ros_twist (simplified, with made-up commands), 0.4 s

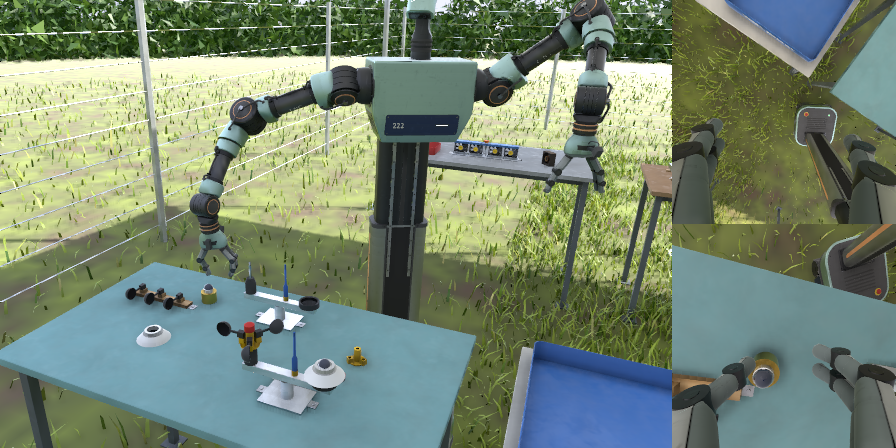R 130 -641 94, -5 13 -99, 25 96 11, 62, tips 0 -40 146, 12 39 147, -12 39 146. L 411 361 452, 0 0 -100, 0 -100 0, 126, tips 0 75 145, 12 -74 147, -12 -74 147. Base. Camera 1755 -443 885, -93 10 -36, 10 99 2

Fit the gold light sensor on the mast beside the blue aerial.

right_twist: {linear: {x: 0.067, y: -0.079, z: -0.008}, angular: {x: -0.24, y: -0.10, z: 0.04}}
right_gripper: {position: 0.062}
right_thumb: {thumb_x: 0.000, thumb_y: 0.000, thumb_z: 0.000}
right_index: {index_x: 0.000, index_y: 0.000, index_z: 0.000}
right_middle: {middle_x: 0.000, middle_y: 0.000, middle_z: 0.000}
left_twist: {linear: {x: 0.000, y: 0.000, z: 0.000}, angular: {x: 0.00, y: 0.00, z: 0.00}}
left_gripper: {position: 0.126}
left_thumb: {thumb_x: 0.000, thumb_y: 0.000, thumb_z: 0.000}
left_index: {index_x: 0.000, index_y: 0.000, index_z: 0.000}
left_middle: {middle_x: 0.000, middle_y: 0.000, middle_z: 0.000}
cmd_vel: {linear: {x: 0.000, y: 0.000}, angular: {z: 0.000}}
